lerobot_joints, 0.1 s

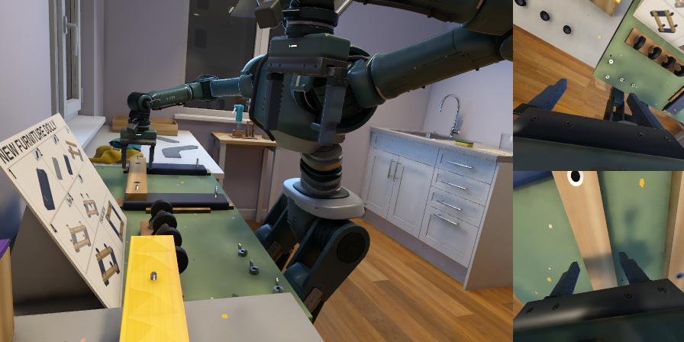R joints 74 66 -88 103 -99 78 -52, 434 -341 74, 1 0 -100, 100 -1 1, 72. L joints 52 123 -32 131 -59 94 -145, 221 412 320, 0 0 -100, 28 -96 0, 110. Torso joints 387. Base. Camera 428 864 370, -32 -92 -23, -95 30 11
{"right_j1.pos": 73.8, "right_j2.pos": 66.4, "right_j3.pos": -88.0, "right_j4.pos": 103.1, "right_j5.pos": -99.5, "right_j6.pos": 78.4, "right_j7.pos": -52.1, "right_grip.pos": 66, "left_j1.pos": 52.2, "left_j2.pos": 123.3, "left_j3.pos": -32.2, "left_j4.pos": 130.9, "left_j5.pos": -58.8, "left_j6.pos": 94.3, "left_j7.pos": -144.6, "left_grip.pos": 100, "t1.pos": 386.7, "forward.pos": 0.0, "left.pos": 0.0, "turn_left.pos": 0.0}

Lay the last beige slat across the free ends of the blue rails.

{"right_j1.pos": 79.5, "right_j2.pos": 62.8, "right_j3.pos": -87.9, "right_j4.pos": 99.7, "right_j5.pos": -95.9, "right_j6.pos": 83.5, "right_j7.pos": -52.7, "right_grip.pos": 69, "left_j1.pos": 52.1, "left_j2.pos": 123.2, "left_j3.pos": -32.1, "left_j4.pos": 130.7, "left_j5.pos": -58.8, "left_j6.pos": 94.4, "left_j7.pos": -144.5, "left_grip.pos": 100, "t1.pos": 386.1, "forward.pos": -0.1, "left.pos": 0.0, "turn_left.pos": 0.0}
